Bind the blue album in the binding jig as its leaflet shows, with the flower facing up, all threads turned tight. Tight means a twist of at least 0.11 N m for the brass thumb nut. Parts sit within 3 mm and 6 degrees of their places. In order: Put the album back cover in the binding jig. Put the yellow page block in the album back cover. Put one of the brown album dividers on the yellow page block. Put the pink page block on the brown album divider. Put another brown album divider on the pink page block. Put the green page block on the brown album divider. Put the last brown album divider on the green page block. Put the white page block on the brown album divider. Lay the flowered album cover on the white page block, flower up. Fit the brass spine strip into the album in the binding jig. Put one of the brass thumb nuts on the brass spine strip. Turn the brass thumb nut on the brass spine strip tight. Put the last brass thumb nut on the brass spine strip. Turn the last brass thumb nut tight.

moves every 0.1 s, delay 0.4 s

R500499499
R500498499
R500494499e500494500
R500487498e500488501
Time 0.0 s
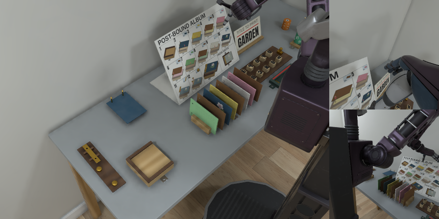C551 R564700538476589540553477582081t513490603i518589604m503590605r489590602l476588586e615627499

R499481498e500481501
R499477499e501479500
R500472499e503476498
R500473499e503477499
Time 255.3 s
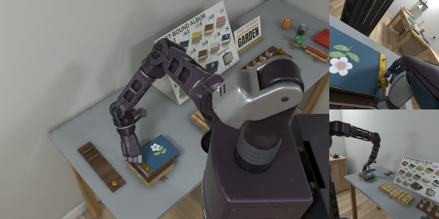C551 R472762406500600500553500415016t514519591i514559592m505537562r491534555l482532550e496666432

R501499497500468500500t501505500i501495500
R501499498500482499500i501495500
R501500498500493500500i501495500
R501500499500498500500i500495500
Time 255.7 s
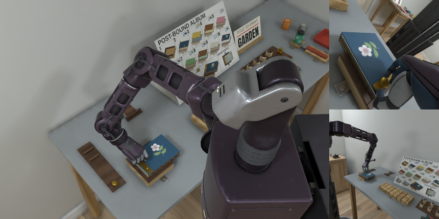C551 R471762406499600500596501473015t514520591i514559592m505537562r491534555l482532550e486667425

Rt500502500i500500499
Rt499499499i500498499
Rt500502498i501496498m500500498r500500498l501501498
R500500499500509500500t500504497i501493497m501500497
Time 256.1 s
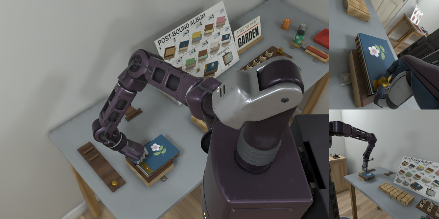C551 R472762405500600500599500489009t515524591i515554592m505537562r491534555l482532550e484667424

R500500499500521500500r500500497
R500500500500537500500t500505498i501493497m500500497l500500498
R500500500500549500500t501504499i501494498r500500498
R500499500500555500500i501496499m500500497r500500498l500500498
R500499500500557501500i501495499r500500498l501500498
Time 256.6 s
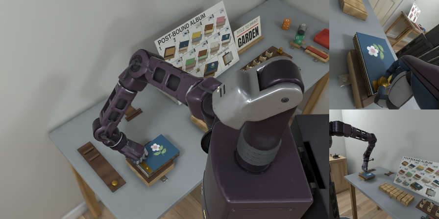C551 R472762405500600500597500475007t514525589i515552591m505537559r491534553l482533548e486667425

R500499500500558501500t501505498i501494498m500500498r500500498
R501499500500558500500t501506498m500500498r500500498l500501498
R501499500499558500500m500500498r500501498l500500498
R501500500499558501500i501494497m500500498r500501498l500500498
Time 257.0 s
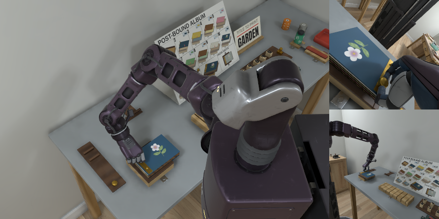C551 R471762405500600500554500416007t514525590i515552591m505537556r492534551l482533546e496667432

R501499499500554501500m500501498l500501499
R501499499500550500500
R501499499500543500500
R502499499500531500500r500501499l500501499
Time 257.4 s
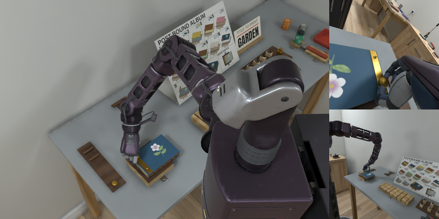C551 R471762406500600500475500403007t514525590i515551591m505537554r492535548l482534544e511664438

R502500498500520500500
R501500498500516500500
R501499499500516500500
R501499499500517500500
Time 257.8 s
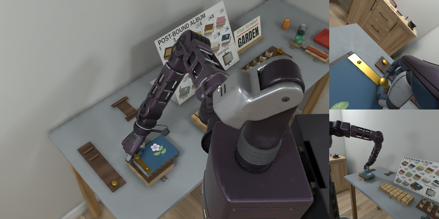C551 R471762406500600500424500435007t514525590i515552591m505538553r492535548l482535543e520663440

R501500498500516500500
R501500498500522500500
R501500498500537500500
R501499498501548500500
